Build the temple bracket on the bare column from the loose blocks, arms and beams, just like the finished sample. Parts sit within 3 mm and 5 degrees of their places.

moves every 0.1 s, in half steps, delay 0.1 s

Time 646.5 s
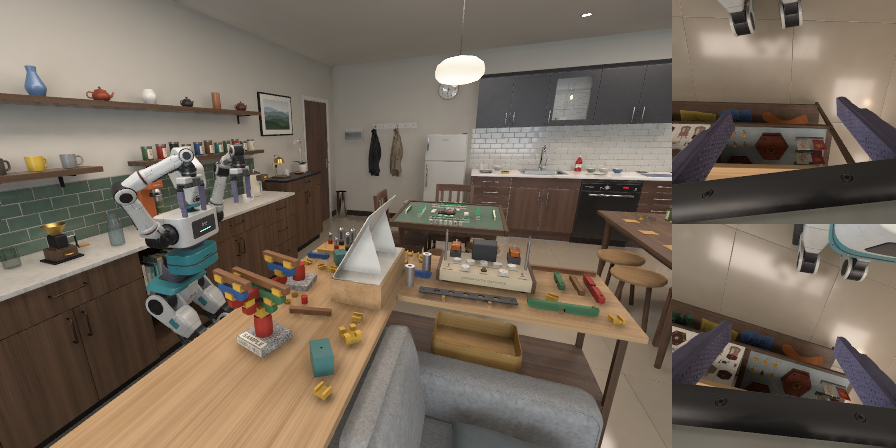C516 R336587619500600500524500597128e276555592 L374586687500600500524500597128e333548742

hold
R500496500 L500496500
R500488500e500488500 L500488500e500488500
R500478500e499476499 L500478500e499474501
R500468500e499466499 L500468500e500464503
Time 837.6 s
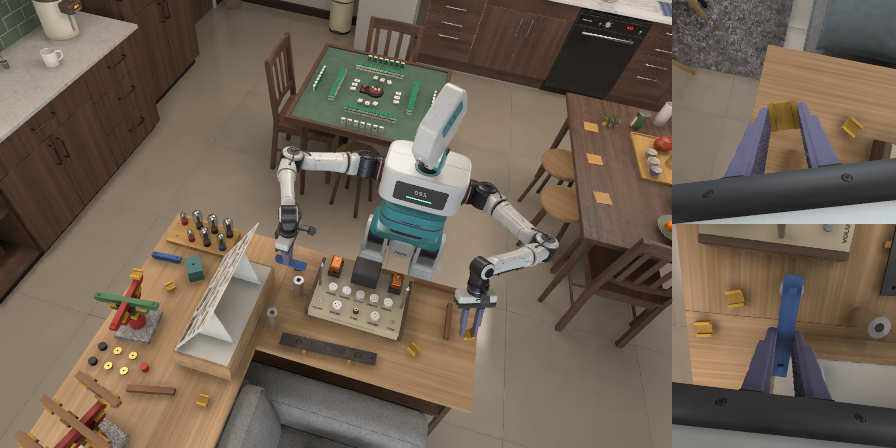C550 R484858501499600499470499405019e480799578 L643846427504591459401499489033e707799485

R509562539503498498500 L502436551502492499500
R504554517502498499500 L501454538
R502536506 L499468524503498501500
R501518502 L500484512503498501500
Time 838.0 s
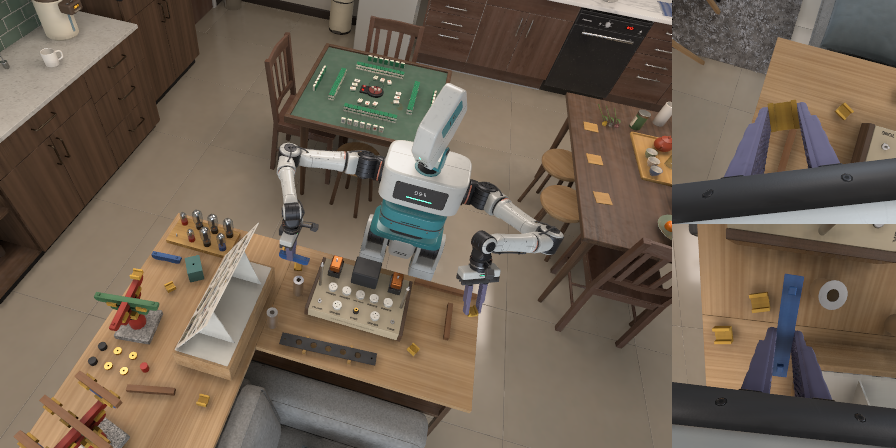C550 R486869508500600500471500404019e479804583 L643833437506591459401500484033e707793487

R500506500
hold
hold
B499500499
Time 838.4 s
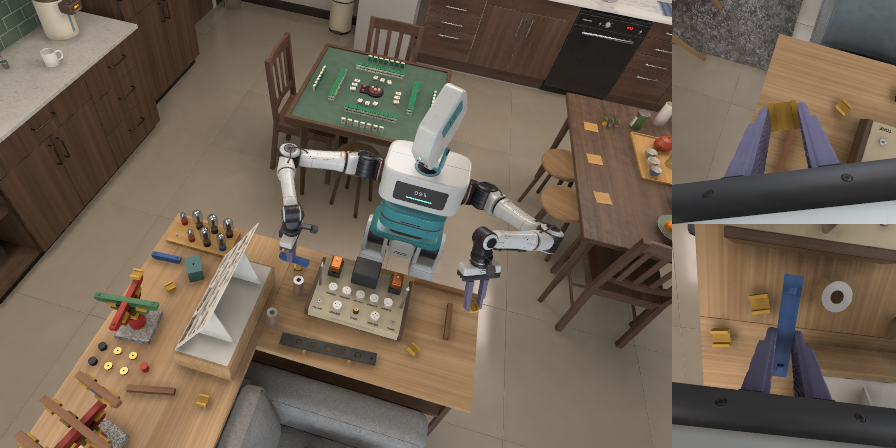C550 R486871509500600500471500404019e479804583 L643831438507592460401500483033e707792487

B494500493
B484500481
B473501468
R500494507 L497490507 B462502456
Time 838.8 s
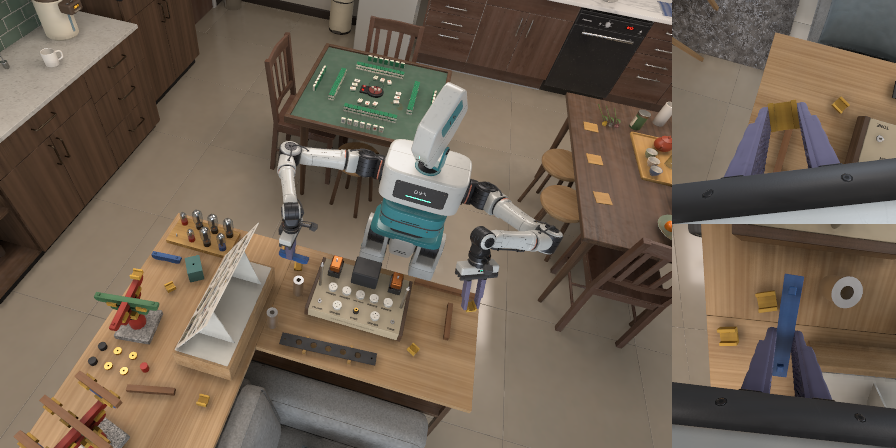C550 R485871518500600501467501405019e481804597 L639832441505592461401500487033e704793488

R500494507 L498492504 B454502445
B447503437
B443503431
R501498502 L501498502 B440504428
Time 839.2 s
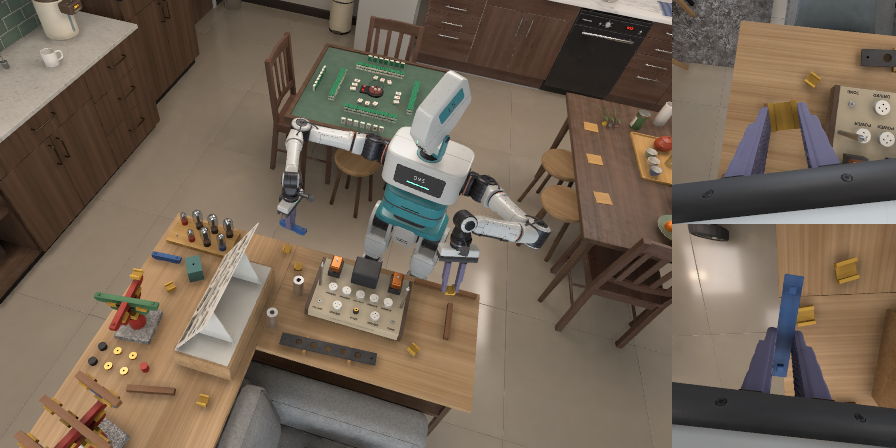C550 R483870563500600500451500413019e495804645 L621831460498592460400500505033e692792495

B439504427
L500500500 B441504429
B445504434
L501502497 B451503441
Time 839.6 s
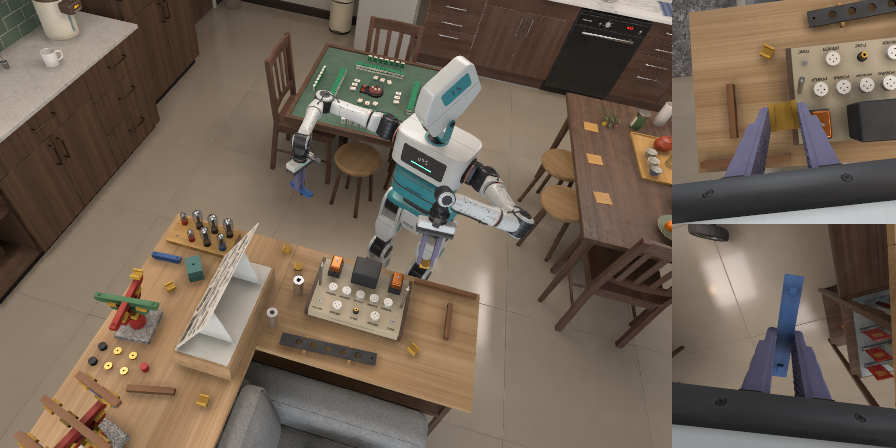C550 R493870619500600499433499426019e522804695 L604831487489591461404500527033e681792505

B459502450
R499500496 L501502497 B468501461
B478501474
L499502496 B489500487
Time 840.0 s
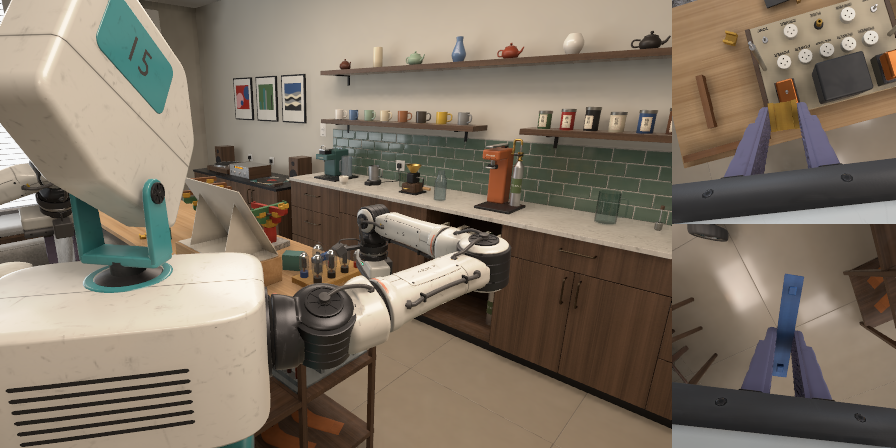C516 R522632478499600501484499599019e562566412 L350592473476591533581500558033e315554402

R496506504 L495508502 B500500495
B507500494
B512500487
B517500479
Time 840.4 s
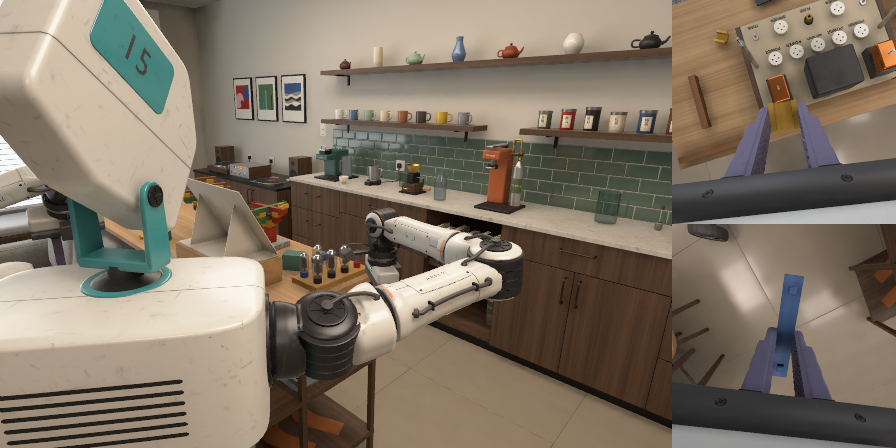C516 R525633476500600500486500599019e563566411 L352594476478592534583500556033e315555406

R504496497 L504494500 B522499473
R502496501 B528499467
L501498503 B533499460
R502500501 B537498454
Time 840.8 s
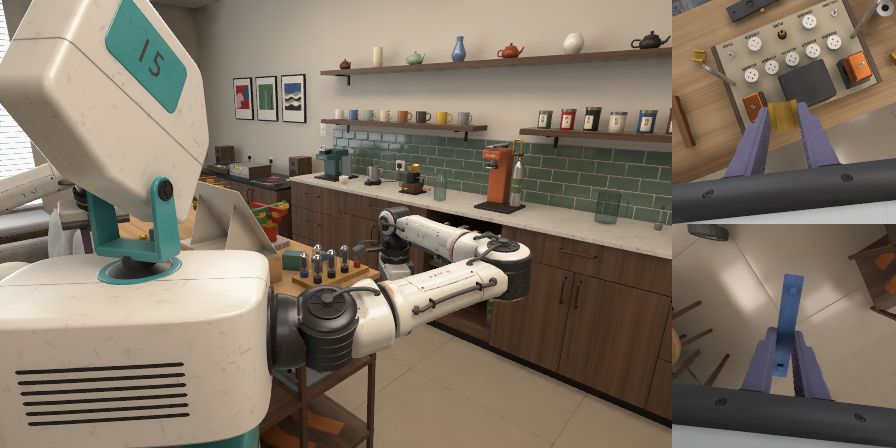C516 R535632478500600500496500600019e567566410 L363593493481591535588500548033e320554431

B542498450
B547498445
L501502503 B551497439
B554496435
